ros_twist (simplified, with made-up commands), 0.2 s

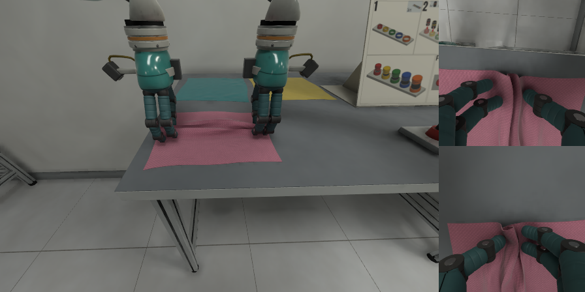R 481 -89 16, -1 0 -100, -100 -5 1, 19, tips 0 -17 143, 12 20 146, -12 19 145. L 469 110 16, -2 0 -100, 100 5 -2, 31, tips 0 23 144, 12 -32 146, -12 -19 145. Base. Head 0 40. Camera 189 0 197, 77 0 -64, 0 -100 0

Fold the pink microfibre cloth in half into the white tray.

right_twist: {linear: {x: 0.000, y: 0.000, z: 0.000}, angular: {x: 0.00, y: 0.00, z: 0.00}}
right_gripper: {position: 0.001}
right_thumb: {thumb_x: 0.000, thumb_y: 0.007, thumb_z: 0.000}
right_index: {index_x: 0.000, index_y: -0.005, index_z: -0.001}
right_middle: {middle_x: 0.000, middle_y: -0.006, middle_z: 0.000}
left_twist: {linear: {x: 0.000, y: 0.000, z: 0.000}, angular: {x: 0.00, y: 0.00, z: 0.00}}
left_gripper: {position: 0.014}
left_thumb: {thumb_x: 0.000, thumb_y: -0.005, thumb_z: 0.001}
left_index: {index_x: 0.000, index_y: 0.006, index_z: 0.000}
left_middle: {middle_x: 0.000, middle_y: 0.007, middle_z: 0.000}
cmd_vel: {linear: {x: 0.000, y: 0.000}, angular: {z: 0.00}}
head: {pan: 0.00, tilt: 0.00}
